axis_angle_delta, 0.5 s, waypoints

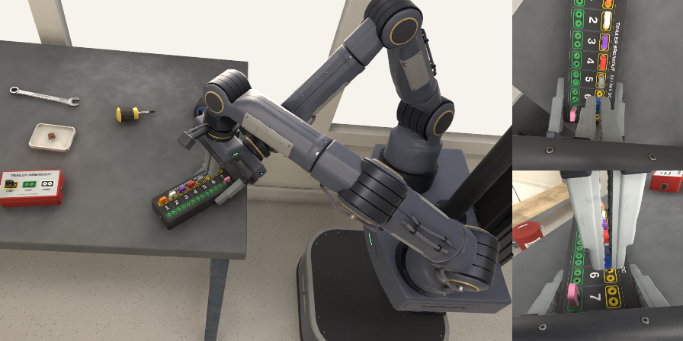R 596 29 19, 71 55 -43, 61 -79 0, 70. L 596 15 70, 9 6 -99, 61 -79 0, 4. Camera 599 616 914, -10 -58 -81, -99 0 12

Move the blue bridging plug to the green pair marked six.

right position: 0.0 0.0 -0.6; rotation: 0.99 0.08 -0.15 0.4; gripper: 6.0
left position: -1.8 2.4 -0.4; rotation: -0.70 0.71 -0.12 0.1; gripper: 0.0
